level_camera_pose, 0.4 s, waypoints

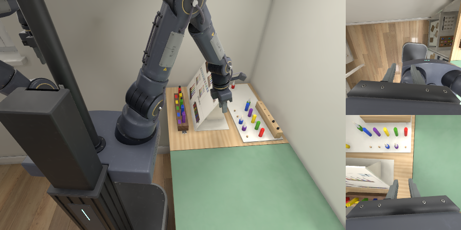R 215 586 699, 21 98 5, 18 1 -98, 28. L -523 383 777, 0 100 0, 100 0 -9, 40. Base. Camera 806, -1 67 74, 100 2 0
R554646425521598505518501402028 L369596444500600500600500491040 B500500500

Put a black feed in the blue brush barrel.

R582651423527596504515500401028
